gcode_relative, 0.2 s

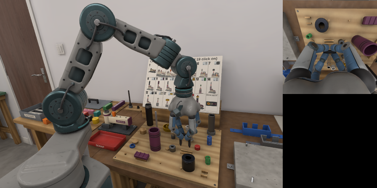R 397 -280 88, 0 0 -100, 77 64 0, 17, tips 0 -16 157, 15 0 157, 0 20 157, -19 0 157. Base. Camera -156 -351 446, 88 37 -31, 35 -93 -11

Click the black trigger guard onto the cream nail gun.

G91 G1 X7.9 Y20.9 Z37.8 A0.0 B0.0 C0.0 S2.5
